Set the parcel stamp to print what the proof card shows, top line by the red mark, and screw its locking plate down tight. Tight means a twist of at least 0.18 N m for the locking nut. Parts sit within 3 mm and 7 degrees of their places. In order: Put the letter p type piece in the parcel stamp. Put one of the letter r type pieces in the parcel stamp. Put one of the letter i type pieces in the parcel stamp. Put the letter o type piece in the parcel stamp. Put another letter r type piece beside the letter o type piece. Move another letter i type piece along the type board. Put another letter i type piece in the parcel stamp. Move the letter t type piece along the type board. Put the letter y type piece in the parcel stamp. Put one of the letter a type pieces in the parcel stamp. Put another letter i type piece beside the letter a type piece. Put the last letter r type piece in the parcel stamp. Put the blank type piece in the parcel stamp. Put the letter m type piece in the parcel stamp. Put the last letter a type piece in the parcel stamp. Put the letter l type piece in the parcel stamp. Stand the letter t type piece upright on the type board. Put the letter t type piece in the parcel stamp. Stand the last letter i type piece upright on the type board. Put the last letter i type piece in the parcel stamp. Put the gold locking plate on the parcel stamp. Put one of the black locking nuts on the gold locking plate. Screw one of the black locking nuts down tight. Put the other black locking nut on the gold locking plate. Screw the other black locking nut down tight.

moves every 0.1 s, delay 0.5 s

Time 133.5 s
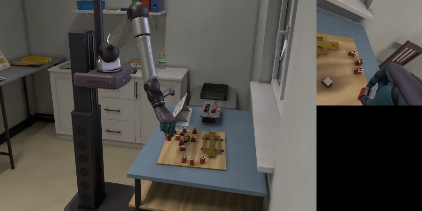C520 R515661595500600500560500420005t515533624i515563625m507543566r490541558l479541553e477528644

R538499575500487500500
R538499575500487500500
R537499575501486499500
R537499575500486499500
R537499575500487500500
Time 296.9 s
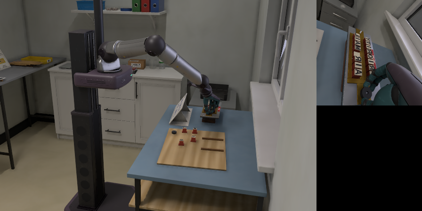C520 R575671692500600500574500567019t514530624i524563625m507564624r490542556l478541551e497563639

R499499502499523500500t506515495m499494498r499501500
R499499501499523500500
R499499501499523500500
R499499501499524499500
R499499502499524500500
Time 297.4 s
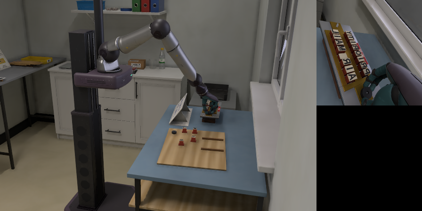C520 R575671692499600501594500535019t513530624i524564625m507564625r490542556l478541551e503547659

R499499502499523500500
R500499502499522500500
R500499501499522500500
R500499501499521500500
R500499501499520500500
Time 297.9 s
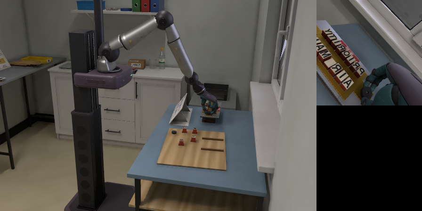C520 R575671692500600501600500504018t515531624i524564625m506564624r489543556l478541551e507541679

R500499502499518500500
R500499502500517500500
R500499501500517500500
R500499501500517500500
R500499501499516500500
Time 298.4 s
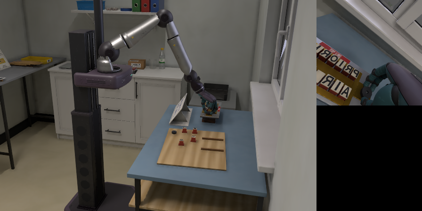C520 R575671692500600500596500471018t516531624i524564625m506564624r489543556l478541551e507541705

R500499501499516500500
R500499501499517500500
R500499501500518500500
R500499501500520500500
R500499501500523500500
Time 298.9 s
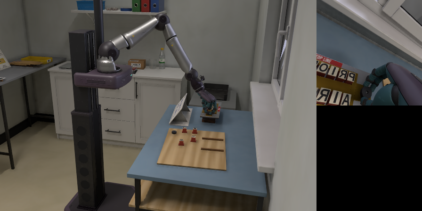C520 R575671692500600501584500445018t516530624i524564625m506563624r489543556l478541551e503550732

R500499501499529500500
R500499501499537500500
R500499501499545500500
R500499501500550500500e507550495
R500499501500553500500
